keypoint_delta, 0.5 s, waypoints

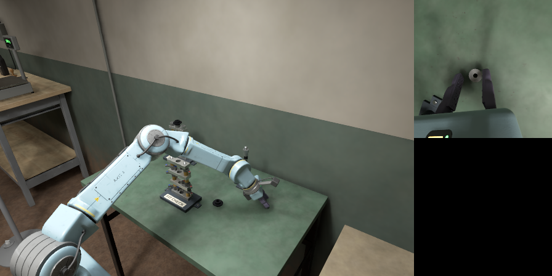R 190 735 826, 57 82 -5, -11 2 -99, 37. Base. Camera 767, -2 47 88, 100 5 0

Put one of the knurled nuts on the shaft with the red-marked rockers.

R500513501500500500500500500 B500500500
